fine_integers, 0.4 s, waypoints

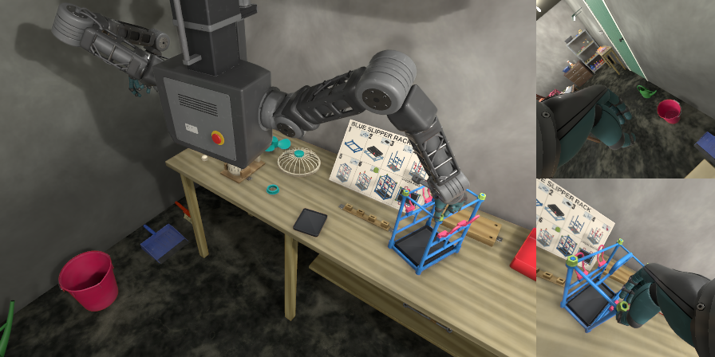R 186 -688 297, 0 1 -100, 97 -26 0, 24, tips 15 27 124, 24 66 125, 6 66 126, -10 40 66. L 113 522 453, -1 1 -100, 95 -30 -1, 26, tips 15 -26 124, 24 -68 126, 6 -67 125, -10 -40 66. Base. Camera -733 -682 1078, 64 44 -63, 55 -84 -3
18642,-68823,29692,-24856,-19047,-80,2389,1523,2697,12406,2410,6594,12535,598,6578,12552,-993,4011,6606,11289,52239,45316,-25231,-18528,-18,2644,1497,-2593,12438,2420,-6751,12562,633,-6722,12521,-1002,-4016,6569,0,0,0

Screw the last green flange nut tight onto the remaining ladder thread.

18435,-68762,29590,-25196,-18598,-80,1559,1524,3056,12355,2393,6102,12515,598,6065,12532,-992,4011,6615,11300,52257,45324,-25232,-18528,-17,2682,1511,-2514,12449,2427,-6836,12579,633,-6813,12548,-1004,-4063,6535,19,-5,3
